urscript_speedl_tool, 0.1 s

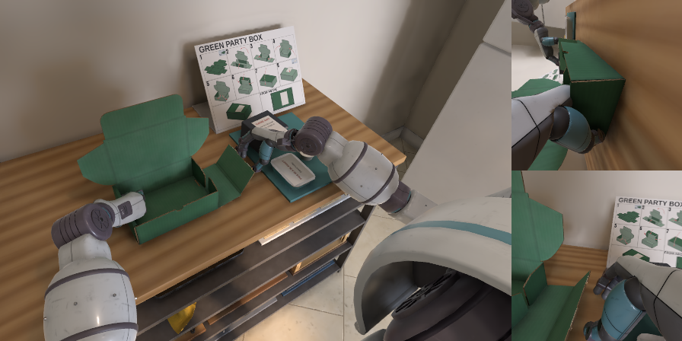R 40 749 781, -46 88 -13, -47 -11 87, 56, tips 22 20 153, 30 96 154, 6 96 154. L -306 757 582, -52 62 59, -79 -9 -60, 3, tips 27 -58 151, 30 -81 153, 6 -81 154. Base. Camera 1650, 7 71 70, 100 -9 0

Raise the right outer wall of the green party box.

speedl(in_tool([0.075, -0.030, 0.084, -0.24, 0.15, 0.22]), a=5) # right
rq_move(136) # right
set_thumb([0.000, 0.000, 0.000]) # right
set_index([0.000, 0.000, 0.000]) # right
set_middle([0.000, 0.000, 0.000]) # right
speedl(in_tool([0.000, 0.000, 0.000, 0.00, 0.00, 0.00]), a=5) # left
rq_move(254) # left
set_thumb([0.000, 0.000, 0.000]) # left
set_index([0.000, 0.000, 0.000]) # left
set_middle([0.000, 0.000, 0.000]) # left
set_base([0.000, 0.000, 0.00])
